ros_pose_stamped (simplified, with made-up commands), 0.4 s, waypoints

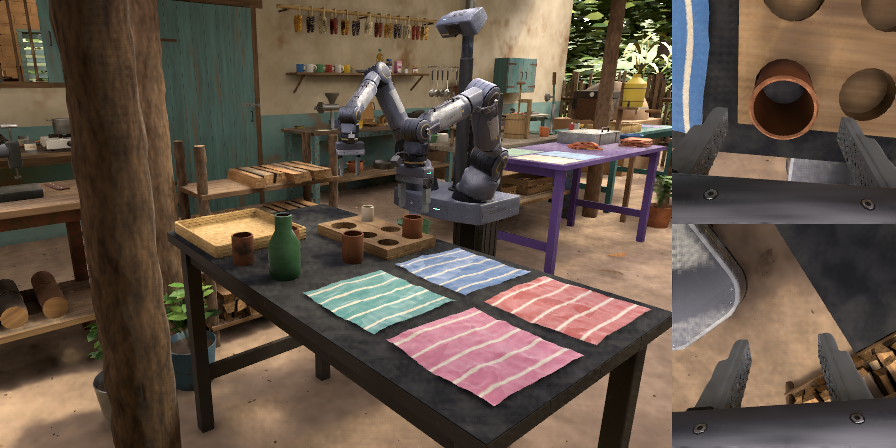R 418 -190 142, 0 0 -100, 87 -50 0, 51. L 584 313 128, 0 0 -100, 0 -100 0, 84. Base. Camera 1643 1302 480, -59 -76 -27, -79 61 -1
right_pose: {position: {x: 0.4178, y: -0.1901, z: 0.1425}, orientation: {x: -0.866, y: -0.500, z: -0.001, w: 0.001}}
right_gripper: {position: 0.0508}
left_pose: {position: {x: 0.5837, y: 0.3133, z: 0.1277}, orientation: {x: -1.000, y: -0.002, z: -0.001, w: 0.001}}
left_gripper: {position: 0.0836}
base: {forward: 0.0000, left: 0.0000, turn_left: 0.000}

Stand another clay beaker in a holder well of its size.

right_pose: {position: {x: 0.4186, y: -0.1895, z: 0.2398}, orientation: {x: -0.866, y: -0.499, z: -0.001, w: 0.001}}
left_pose: {position: {x: 0.5837, y: 0.3138, z: 0.2251}, orientation: {x: -1.000, y: -0.002, z: -0.001, w: 0.001}}
